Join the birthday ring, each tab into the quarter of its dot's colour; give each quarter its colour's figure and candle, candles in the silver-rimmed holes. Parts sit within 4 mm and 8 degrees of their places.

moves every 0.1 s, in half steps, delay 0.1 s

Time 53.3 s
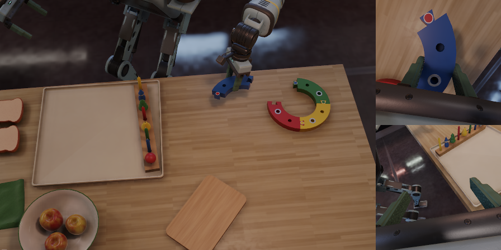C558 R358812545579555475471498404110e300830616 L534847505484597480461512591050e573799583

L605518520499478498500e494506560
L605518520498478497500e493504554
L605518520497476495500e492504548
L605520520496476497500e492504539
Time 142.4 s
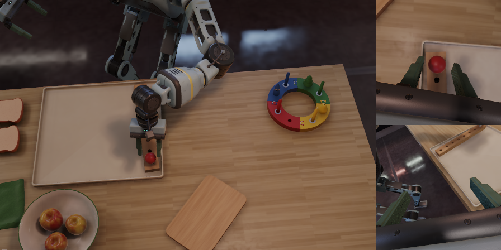C558 R358812545579555475471498404110e300830616 L460848433497593462400499506051e516815505

L500544500
L501540502
L500526500
L500512500
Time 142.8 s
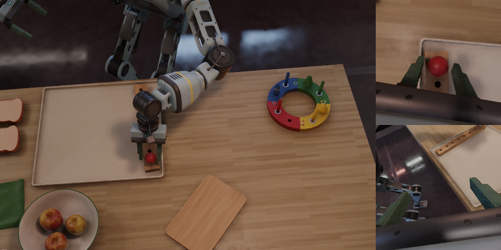C558 R358812545579555475471498404110e300830616 L460856433497593462400499506051e517818506

hold
hold
L500500500500500500480
hold
hold
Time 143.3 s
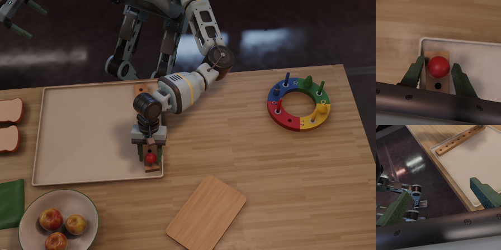C558 R358812545579555475471498404110e300830616 L460858433497593462400499506050e517819506

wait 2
L500500500500500500492
L500498500
L500486500
L500474500
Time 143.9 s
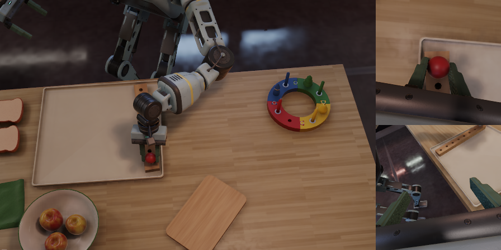C558 R358812545579555475471498404110e300830616 L460858433497593462400500506036e517819506

L503462501
L508456502
L528458510500496500500
L554466518500490500500
